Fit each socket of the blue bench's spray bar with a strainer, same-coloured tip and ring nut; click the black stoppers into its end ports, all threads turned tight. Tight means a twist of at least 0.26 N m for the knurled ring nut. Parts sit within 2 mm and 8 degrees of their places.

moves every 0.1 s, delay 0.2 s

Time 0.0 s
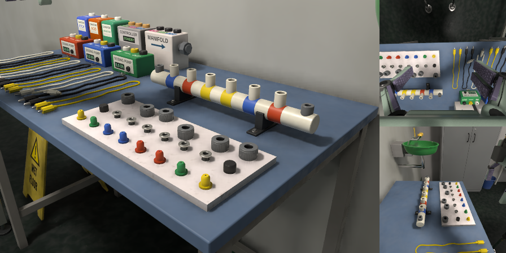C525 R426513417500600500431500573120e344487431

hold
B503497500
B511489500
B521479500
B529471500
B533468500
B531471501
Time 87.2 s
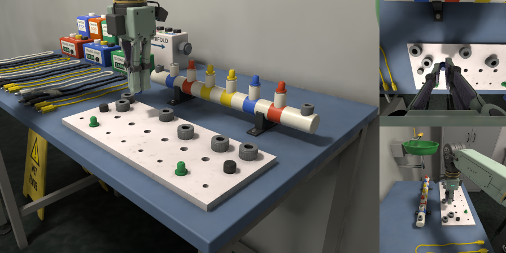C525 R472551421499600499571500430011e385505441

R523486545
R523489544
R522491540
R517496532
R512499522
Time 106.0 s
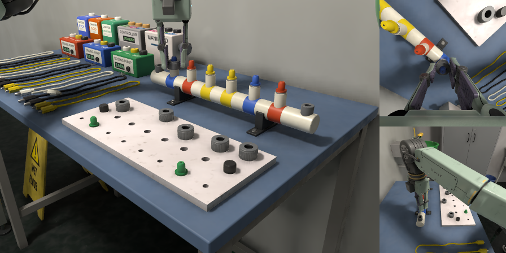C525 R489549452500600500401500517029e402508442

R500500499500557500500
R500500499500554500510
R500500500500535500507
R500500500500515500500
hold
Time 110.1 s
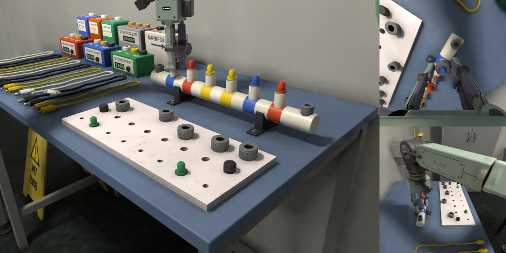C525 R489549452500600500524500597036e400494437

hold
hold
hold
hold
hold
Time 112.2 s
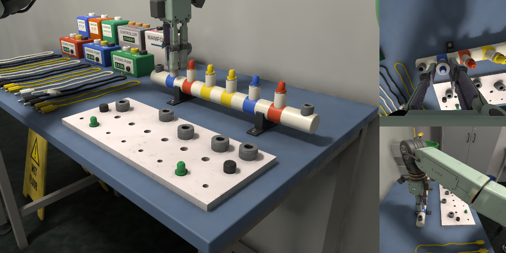C525 R489549452500600500546500411029e401507442

R500501499500556500500
R500501499500557500500e499497499
R500501499500558500500e499493498
R500501499500557500500
R500501499500558500500
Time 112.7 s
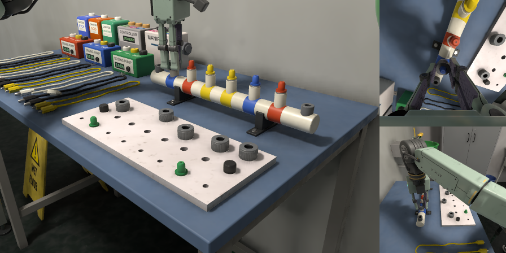C525 R489549452500600500441500419029e401507442

R500501499500558500500e500503501
R500501499500557500500e499495499
R500501499500557500500
R500501499500558500500
R500501499500557500500e500503501
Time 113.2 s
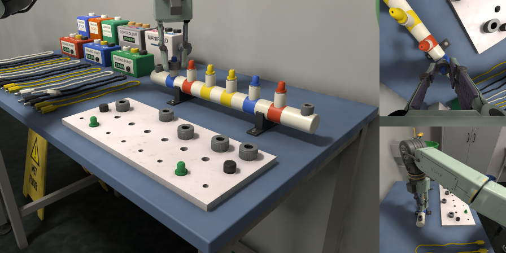C525 R489549452500600500400500507029e402507442

R500501500500557500500e498493498
R500501500500558500500
R500501500500554500510
R500500500500535500507
R500500500500515500500
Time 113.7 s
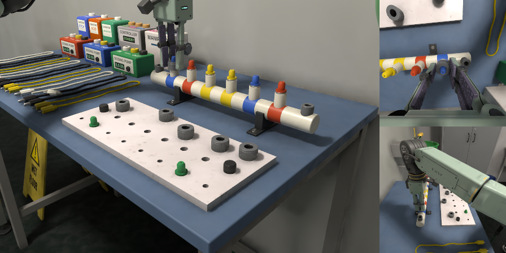C525 R489549452500600500451500587029e402508442

hold
hold
R500500500
R500500500500496500500
R500500500500478500500
R500500500500457500500
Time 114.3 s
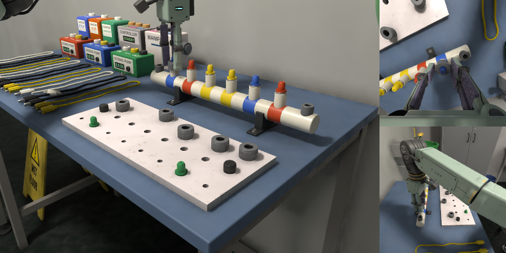C525 R489549452500600500463500593036e402508442

R500500500500446500500
R500500500500444500500
R500500500500444500500
R500500500500445500500
R500500500500445500500
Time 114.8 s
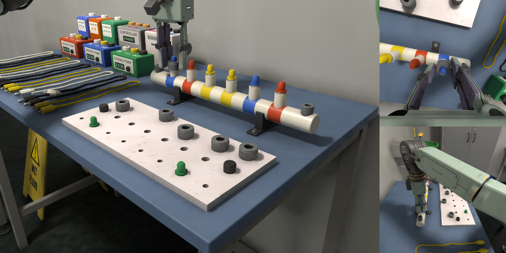C525 R489549452500600500412500547036e401505441

R500500500500444500500
R500500500500444500500
R499500500500444500500
R499500500500444500500
R500500500501445500500e499494498
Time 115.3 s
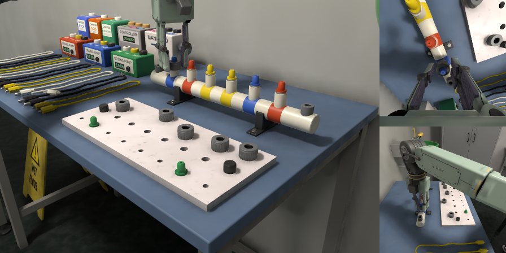C525 R489549452500600500417499444036e401499439

R500500500501445500500
R500500500500444500500e499495498
R500500501500444499500e499503501
R500500500500447500500
R500500500500465500500e500502501
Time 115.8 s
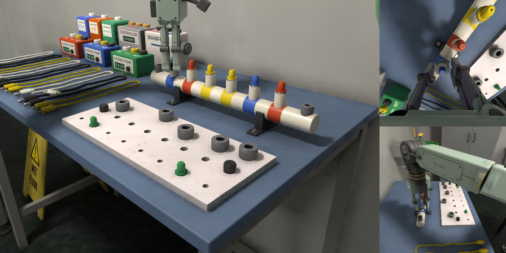C525 R489549452500600500500500400036e400497438

hold
hold
R500501500500500500479
hold
R500500500
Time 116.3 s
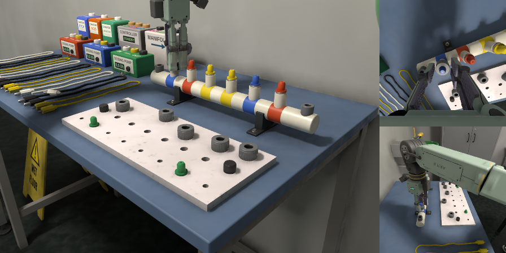C525 R489549452500600500539500408036e400497439

hold
hold
hold
hold
hold
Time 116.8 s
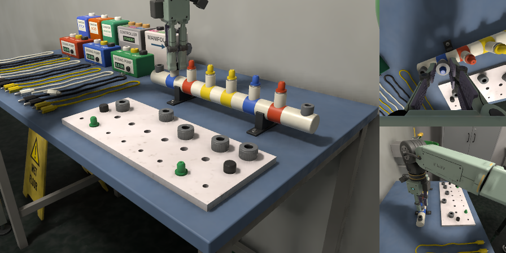C525 R489549452500600500540500408029e400497439

R500500499500504500500
R500500499500520500500
R500500499500539500500
R500500499500550500500
R500500499500553500500
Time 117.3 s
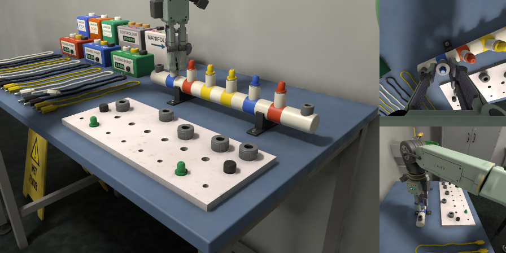C525 R489549452500600500530500405029e400498439

R500500499500552500500
R500500499500551500500
R500500499500553500500
R500500499500552500500
R500500499500553500500
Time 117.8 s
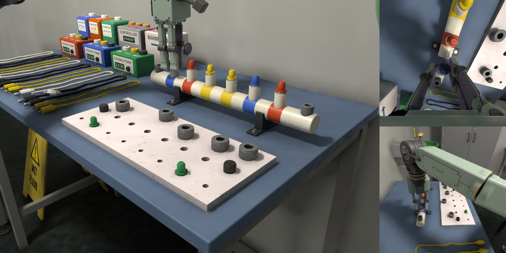C525 R489549452500600500444500417029e401503441

R500500499500551500500
R500500500500550500500
R500500500500549500500
R500500500500542500500e500501500
R500500500500532500500e499492498
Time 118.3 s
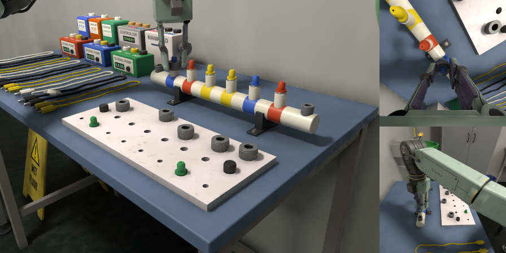C525 R489550452500600500400500501029e402508442

R500500500500519500500
hold
hold
hold
R500500500500510500500
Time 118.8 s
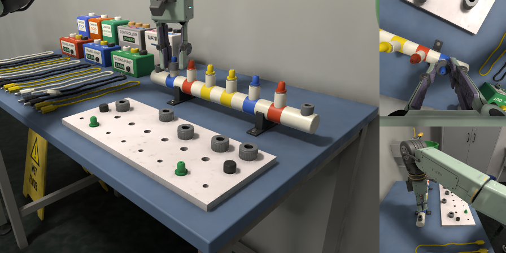C525 R489550452500600500408500539029e401506442

R500500500500519500500
R500500500500524500500
R500500500500523500500
R500500500500516500500
R500500500500508500500
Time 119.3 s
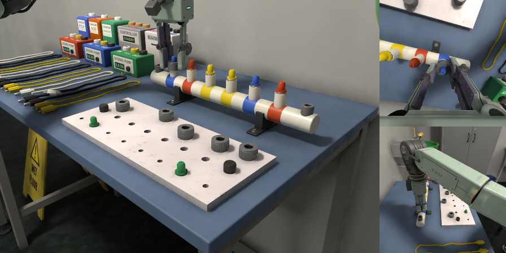C525 R489550452500600500417500556029e401507442

hold
hold
R500500500500503500510
R500500500500502500508
hold
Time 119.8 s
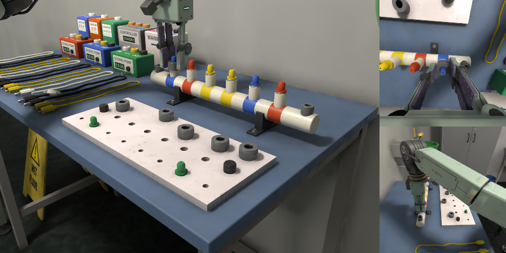C525 R489550452500600500425500566030e401508442

hold
hold
hold
R500485500
R499473499500499500500
R495477495500490500500
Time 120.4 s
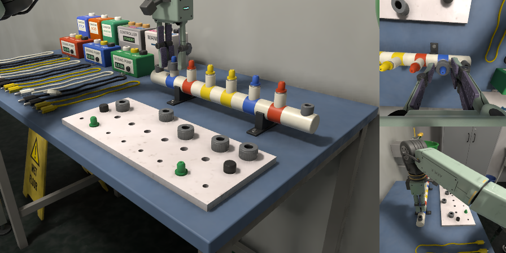C525 R489549452500600500426500567037e402507442

R490494491500478500505
R485504486500464500500
R482507482500454500500
R479510480500448500500e473487496
R479512480499446500500e474486495
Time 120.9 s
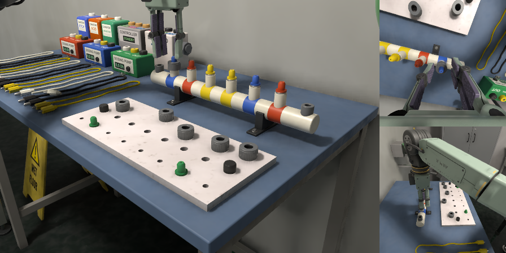C525 R485543447500600500407500537042e395502441

R479513480499447500500
R479513479499446500500e476492495
R479513479500447500500e478502498
R479513480499447500500e479502498
R479513481499448500500e481507500
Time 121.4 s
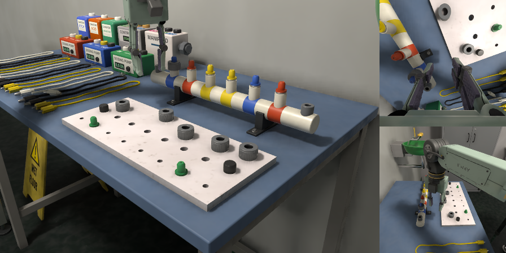C525 R475549438500600500411500454042e385497439

R481512482499448500500e482503498
R484512483500447500500e485505499
R486510486500448501500e488504499
R489507490499457500500
R493505494499469500500
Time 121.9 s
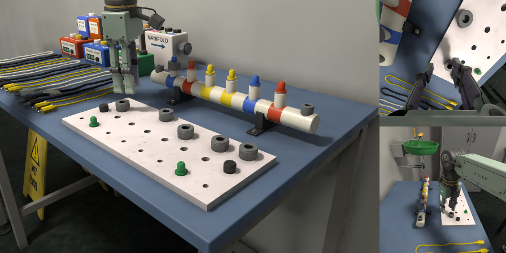C525 R464556428500600501493501400042e374500438

R497502497500483500500
R499501499
hold
R500500500
R500501500
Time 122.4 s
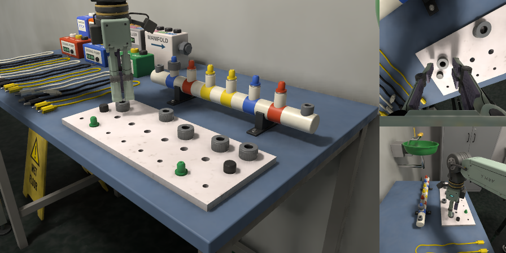C525 R461558426500600501531500405042e372498437

R500508500
R500516500
R500517500
R500513500
R500506500
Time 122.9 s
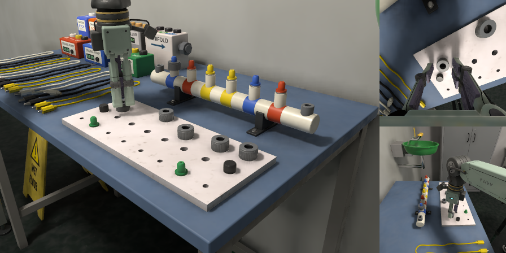C525 R461562426500600500531500405042e372499437

hold
hold
R500500500500500500480
hold
hold
hold
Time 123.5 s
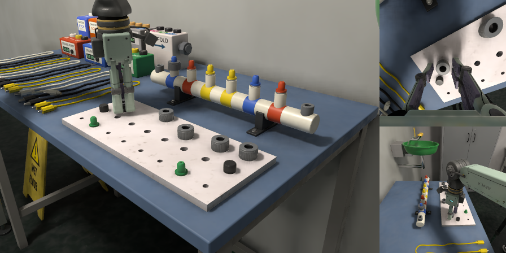C525 R461564426500600500531500405037e372501438

hold
hold
hold
hold
R500496500
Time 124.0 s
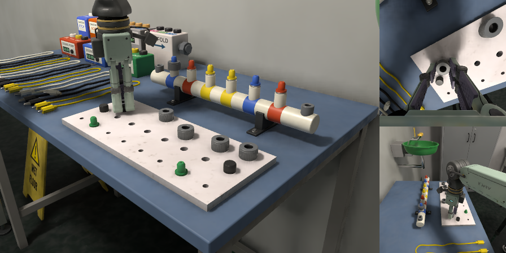C525 R461564426500600500531500405029e372501438

R501492501500498500500
R507489503500490500500e507499501
R514488506500480500500e514505505
R520486508500468500500e520499504
R523484510500458500500e523496503
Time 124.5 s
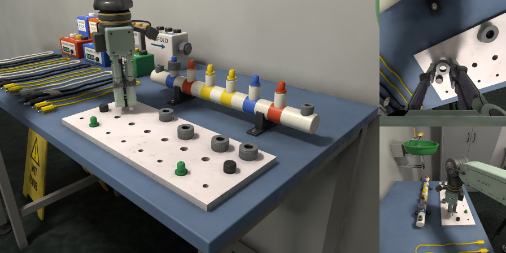C525 R463561426500600500539500408029e372500438

R526482511500452500500e526494502
R526482511500452500500e526494501
R526482511501451500500e526496501
R526483511501451500500e526494499
R526483511500452500500e525488496
